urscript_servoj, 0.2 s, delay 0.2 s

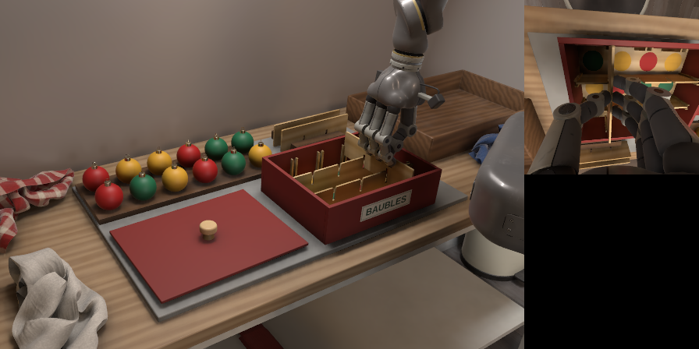R joints 43 30 4 128 3 29 -119, 390 -233 115, 4 11 -99, 46 88 12, 0, tips 0 -12 175, 30 9 178, 0 9 178, -30 10 178. Torso joints 817. Base. Camera 92 783 628, 44 -75 -49, -86 -52 3
servoj([0.7522, 0.5247, 0.0666, 2.2295, 0.0585, 0.5008, -2.0833])
rq_move(255)
set_thumb([0.000, -0.012, 0.175])
set_index([0.030, 0.009, 0.178])
set_middle([0.000, 0.009, 0.178])
set_ring([-0.030, 0.010, 0.178])
set_torso([0.817])
set_base([0.000, 0.000, 0.0000])

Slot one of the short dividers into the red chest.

servoj([0.7665, 0.6059, 0.0805, 2.2210, 0.0839, 0.4137, -2.0738])
set_thumb([0.000, 0.012, 0.162])
set_index([0.030, -0.007, 0.170])
set_middle([0.000, -0.004, 0.171])
set_ring([-0.030, -0.003, 0.172])
set_base([0.000, 0.000, 0.0002])
